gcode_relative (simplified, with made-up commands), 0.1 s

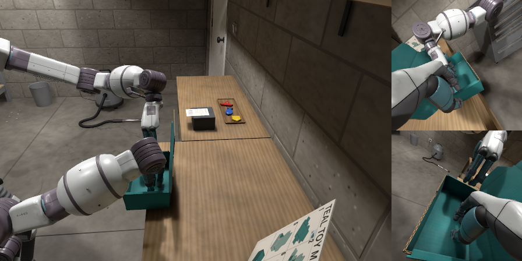R 755 -177 883, -3 -2 -100, 19 98 -2, 26, tips 21 35 153, 30 81 155, 6 81 154. L 745 -10 960, 3 1 -100, 0 100 1, 22, tips 21 -36 154, 30 -79 154, 5 -80 154. Base. Camera 834 -929 1568, 8 85 -51, 100 -9 1

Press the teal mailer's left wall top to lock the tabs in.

T1 G91 G1 X0.0 Y0.0 Z0.0 A0.0 B0.0 C0.0 S29.6
T2 G91 G1 X0.3 Y0.8 Z-5.3 A0.2 B0.0 C0.1 S22.6
